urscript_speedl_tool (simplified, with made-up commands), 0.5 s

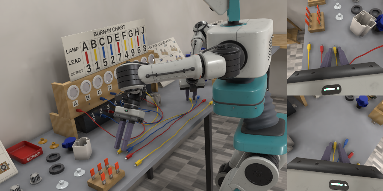R 208 591 1472, 1 82 58, 100 0 -1, 26. L -162 591 997, -34 82 -47, -81 0 58, 26. Base. Camera 1393, -4 35 94, 99 11 0

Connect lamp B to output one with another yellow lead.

right: speedl(in_tool([-0.001, 0.000, 0.002, 0.01, 0.00, -0.01]), a=5)
right: rq_move(255)
left: speedl(in_tool([-0.001, 0.000, 0.001, 0.01, 0.00, 0.00]), a=5)
left: rq_move(255)
set_base([0.000, 0.000, 0.000])
